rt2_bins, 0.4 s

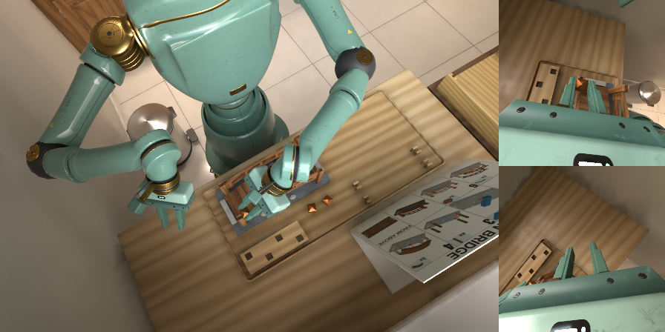R 498 -319 206, 45 -33 -83, -60 -80 -1, 30. L 542 -152 154, 4 -68 -73, -100 -5 0, 22. Base. Camera 715 -136 923, -34 6 -94, 45 89 -11

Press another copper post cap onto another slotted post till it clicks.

0 128 128 128 128 128 128 186 129 115 125 127 128 129 255 128 128 128
